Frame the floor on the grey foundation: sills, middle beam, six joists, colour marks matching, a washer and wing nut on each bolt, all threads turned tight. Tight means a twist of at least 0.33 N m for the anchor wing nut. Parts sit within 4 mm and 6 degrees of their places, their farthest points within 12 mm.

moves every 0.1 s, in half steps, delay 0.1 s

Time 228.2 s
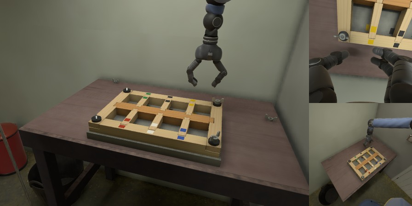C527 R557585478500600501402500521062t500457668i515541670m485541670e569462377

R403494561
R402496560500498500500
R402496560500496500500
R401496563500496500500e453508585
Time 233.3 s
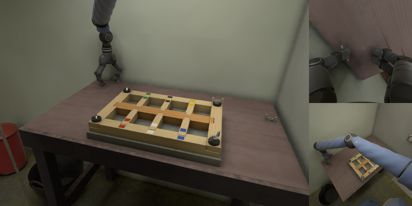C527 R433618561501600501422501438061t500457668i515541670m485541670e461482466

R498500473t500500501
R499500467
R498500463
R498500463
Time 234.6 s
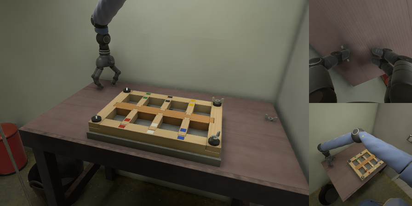C527 R433618547500600501422501438061t500458668i515541670m485541670e478479462

hold
R497502497
Rt500499500
hold
R497494497t500498500
R499484496t500499499i500497496m500498496
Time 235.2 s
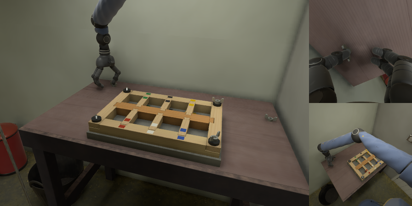C527 R433618547500600501421501438060t500459668i515541670m485541670e478479462

R503470500498496501500t500507492i500489490m500489490
R508460504500490500500t500512490i500488491m500488491
R514464511500480500500i500489494m500490494e491474508
R522478518500470500500i500492498m500493498
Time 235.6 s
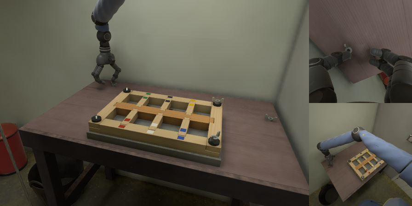C527 R433613548500600501424500435045t500465662i515532662m485532662e480476462

R524492519500468500500
R522496521500472500500t500502500m500497500
R517502514500476500500t500500501
R513504510500480500500t500501500i500498500m500498500
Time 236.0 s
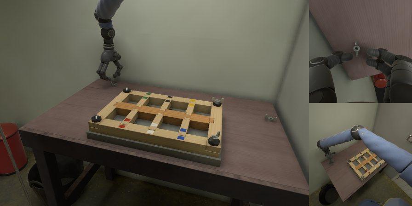C527 R438611552500600500439500421032t500470658i515525660m485525660e478472463

R508506504502488499500t500498502i500501502m500501502
R504506502502494499500t500493506i500509506m500509506
R500504500t500489509i500515508m500514508
Rt500489508i500515508m500514508
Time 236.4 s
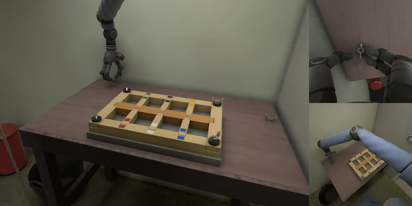C527 R441612554500600501447500415035t500469661i515526662m485527662e476472464

R499498498500500500500t500493504
Rt500496502
Rt500501499i500499496m500499496
R497502497t500516490i500489490m500490490
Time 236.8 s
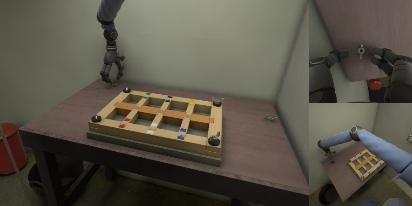C527 R441613554500600500447500415060t500458668i515541670m485540670e476473464

R497512497t500515490i500489491m500489491
R497522497t500510492i500490494m500490494
R499528498t500501497i500493498m500493498
R497530497
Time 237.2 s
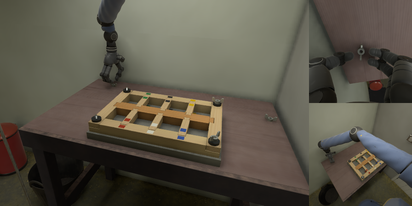C527 R441616554500600500447500415035t500472659i515530661m485529661e475475464

R497528497t500493500i500495500m500495500
R497520497t500495500i500495500m500495500
R497514497t500497500i500495500m500495500
R499508498t500501500i500495500m500495500
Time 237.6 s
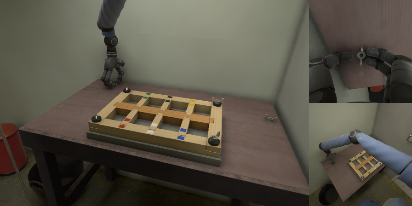C527 R441622554500600500448500415034t500467658i515523660m485523660e472480464

Ri500495500m500495500
R497498497i500495500m500495500
Rt500505500i500495500m500495500
Rt500508500i500495500m500495500
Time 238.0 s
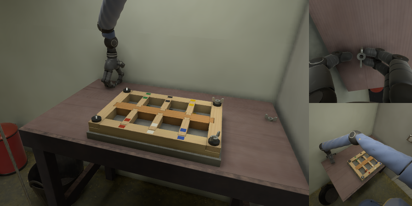C527 R441623554500600500447500415027t500468658i515518660m485517660e471481464

Rt500508500i500495500m500495500
Rt500507500i500495500m500495500
Rt500506500i500495500m500495500
Rt500502500i500499500m500499500
